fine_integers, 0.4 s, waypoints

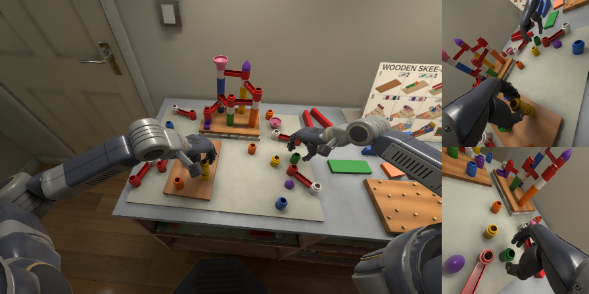R 483 -306 884, 0 -1 -100, 87 50 0, 42, tips 15 19 124, 24 76 125, 6 76 125, -10 40 66, -21 39 59. L 421 35 929, 1 -1 -100, -71 71 -1, 24, tips 16 -29 124, 24 -69 125, 6 -68 125, -10 -43 56, -22 -42 51. Base. Camera 109 -5 1407, 62 -3 -78, -5 -100 0
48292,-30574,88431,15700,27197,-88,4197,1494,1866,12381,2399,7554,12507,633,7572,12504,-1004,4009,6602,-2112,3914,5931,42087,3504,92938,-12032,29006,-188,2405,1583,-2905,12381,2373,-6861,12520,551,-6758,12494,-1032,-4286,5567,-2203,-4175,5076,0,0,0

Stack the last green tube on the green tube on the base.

48252,-30561,86060,15699,27201,-92,3450,1494,2466,12381,2399,7254,12507,633,7272,12504,-1014,4025,6573,-2077,3917,5950,42113,3605,91238,-12031,28969,-303,884,1710,-4860,11764,2233,-5771,12225,543,-5858,12180,-1064,-4259,5601,-2164,-4176,5086,3,2,0
